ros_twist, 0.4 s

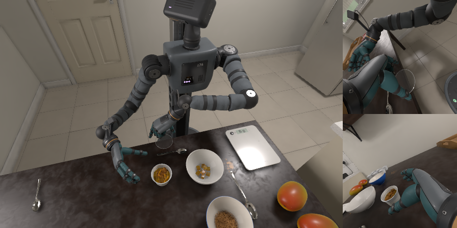R 423 -316 837, 39 84 -37, 92 -34 20, 96, tips 15 -12 123, 24 114 120, 4 106 125, -13 107 122, -28 104 102. L 263 -200 791, 0 0 -100, 0 100 0, 72, tips 15 12 123, 16 -105 124, 6 -44 74, -10 -40 66, -21 -39 60. Camera 764 -272 1464, -67 16 -73, 25 97 -1

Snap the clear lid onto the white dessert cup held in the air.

right_twist: {linear: {x: 0.007, y: 0.014, z: -0.012}, angular: {x: 0.00, y: 0.00, z: 0.00}}
right_gripper: {position: 0.096}
right_thumb: {thumb_x: 0.000, thumb_y: 0.000, thumb_z: 0.000}
right_index: {index_x: 0.002, index_y: 0.019, index_z: -0.012}
right_middle: {middle_x: 0.000, middle_y: 0.000, middle_z: 0.000}
right_ring: {ring_x: 0.000, ring_y: 0.000, ring_z: 0.000}
right_little: {little_x: 0.000, little_y: 0.000, little_z: 0.000}
left_twist: {linear: {x: 0.000, y: 0.003, z: -0.014}, angular: {x: 0.00, y: 0.00, z: 0.00}}
left_gripper: {position: 0.071}
left_thumb: {thumb_x: 0.000, thumb_y: 0.000, thumb_z: 0.000}
left_index: {index_x: 0.000, index_y: 0.000, index_z: 0.000}
left_middle: {middle_x: 0.000, middle_y: 0.000, middle_z: 0.000}
left_ring: {ring_x: 0.000, ring_y: 0.000, ring_z: 0.000}
left_little: {little_x: 0.000, little_y: 0.000, little_z: 0.000}
